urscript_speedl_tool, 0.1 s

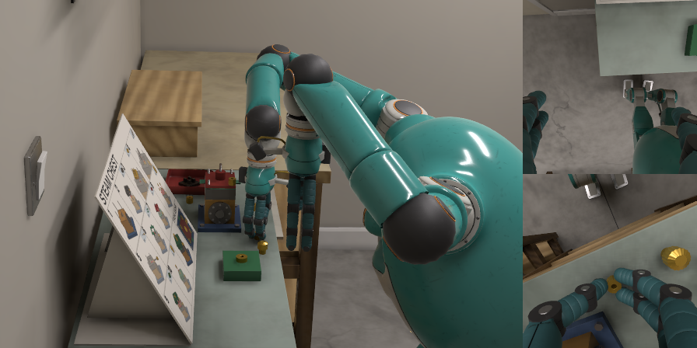R 27 771 1650, 1 100 0, -30 1 -95, 6, tips 0 -11 146, 12 12 147, -12 13 147. L 84 572 1262, 0 100 1, 4 -1 100, 126, tips 0 75 145, 12 -74 147, -12 -74 147. Camera 792, 2 36 93, 100 -4 0

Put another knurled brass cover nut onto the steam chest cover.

speedl(in_tool([0.000, -0.001, -0.011, 0.00, 0.00, 0.00]), a=5) # right
rq_move(255) # right
set_thumb([0.000, 0.000, 0.000]) # right
set_index([0.000, -0.015, -0.002]) # right
set_middle([0.000, 0.000, 0.000]) # right
speedl(in_tool([0.000, 0.000, 0.000, 0.00, 0.00, 0.00]), a=5) # left
rq_move(0) # left
set_thumb([0.000, 0.000, 0.000]) # left
set_index([0.000, 0.000, 0.000]) # left
set_middle([0.000, 0.000, 0.000]) # left
